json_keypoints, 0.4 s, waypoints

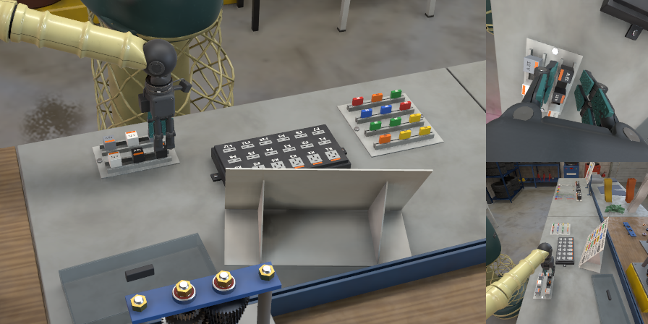R 569 -332 77, 0 -1 -100, 97 -26 0, 43. Base. Camera 1934 -1038 1336, -62 43 -66, 56 83 2
{"arm": {"points": [569.8, -330.7, 197.4, 539.1, -323.7, 77.4, 599.6, -340.0, 77.3]}, "base": [0.0, 0.0, 0.000]}

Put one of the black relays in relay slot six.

{"arm": {"points": [566.4, -334.2, 162.5, 535.5, -326.2, 42.6, 595.9, -342.8, 42.3]}, "base": [0.1, 0.0, 0.000]}
